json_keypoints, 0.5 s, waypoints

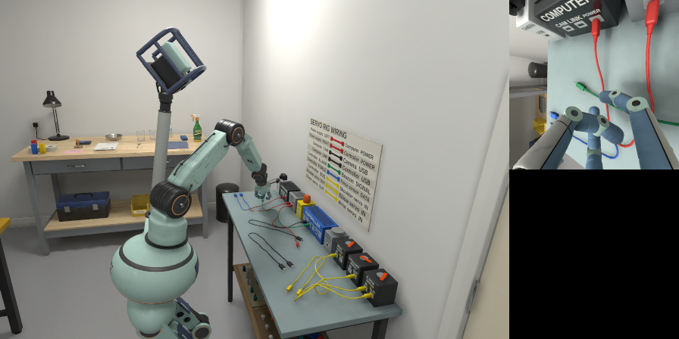R 492 463 67, 31 53 -79, -41 -68 -61, 26, tips 0 29 103, 15 9 146, -15 9 146. Base. Camera -16 -1162 795, 25 92 -32, 97 -25 3
{"arm": {"points": [455.3, 399.7, 162.3, 501.7, 478.5, 81.3, 483.0, 447.1, 53.1], "thumb": [0.0, 28.5, 102.7], "index": [14.9, 8.7, 146.4], "middle": [-15.2, 8.9, 146.4]}, "base": [0.0, 0.0, 0.000]}

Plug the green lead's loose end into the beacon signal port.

{"arm": {"points": [458.3, 441.5, 136.6, 491.9, 524.9, 53.9, 478.2, 490.6, 26.5], "index": [15.5, 8.1, 145.8], "middle": [-15.0, 7.9, 146.7]}, "base": [-0.1, 0.1, 0.000]}
